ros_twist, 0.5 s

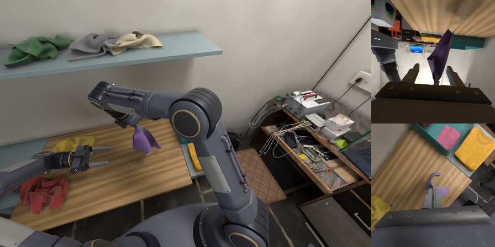R 504 77 1109, 22 -22 -95, -70 -71 0, 2. L 469 252 993, 0 -97 -25, 100 0 0, 70. Base. Camera 50 -20 1572, 65 -19 -73, -28 -96 0

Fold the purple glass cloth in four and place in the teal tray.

right_twist: {linear: {x: 0.000, y: 0.000, z: 0.000}, angular: {x: 0.00, y: 0.00, z: 0.00}}
right_gripper: {position: 0.000}
left_twist: {linear: {x: -0.027, y: -0.089, z: 0.038}, angular: {x: -0.01, y: -0.01, z: 0.20}}
left_gripper: {position: 0.063}
cmd_vel: {linear: {x: 0.000, y: 0.000}, angular: {z: 0.000}}
